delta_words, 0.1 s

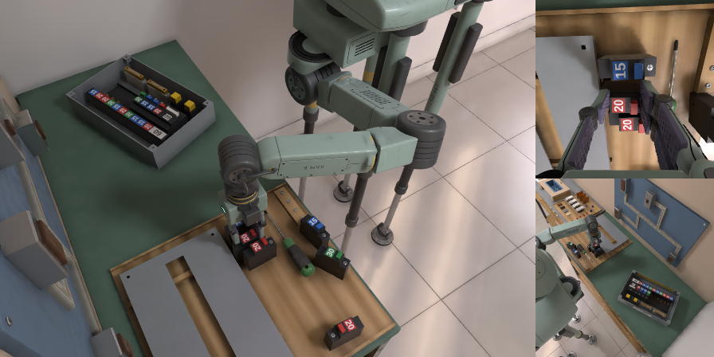R -57 837 482, 0 100 0, 88 0 48, 39. Base. Camera 923, -1 80 60, 100 1 0

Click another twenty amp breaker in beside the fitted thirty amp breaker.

R up 6 tipaway 0 close 9
